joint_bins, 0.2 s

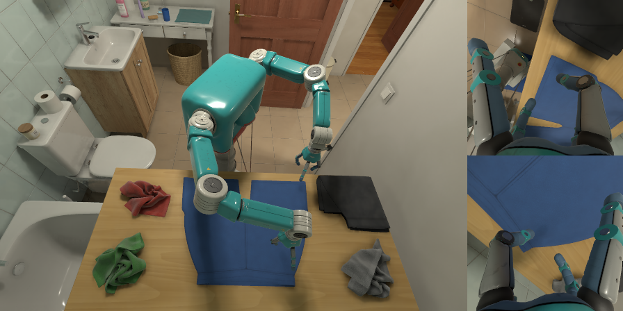R joints 88 73 -90 77 105 -80 -20, 526 -437 991, 0 0 -100, 77 64 0, 49, tips 0 -31 123, 96 0 109, 0 31 123, -96 0 109. L joints 106 15 -94 66 -69 72 72, 482 -55 976, 3 -6 -100, 100 6 2, 50, tips 0 32 123, 95 0 110, 0 -31 123, -94 0 111. Torso joints 451. Base. Camera 431 -742 1881, -25 51 -82, 87 49 4

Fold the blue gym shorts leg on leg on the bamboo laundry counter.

122 118 123 107 131 135 125 100 128 128 128 128 128 128 128 128 128 128 128 128 123 118 124 115 127 123 145 101 128 128 128 128 128 128 128 128 128 128 128 128 128 128 128 128
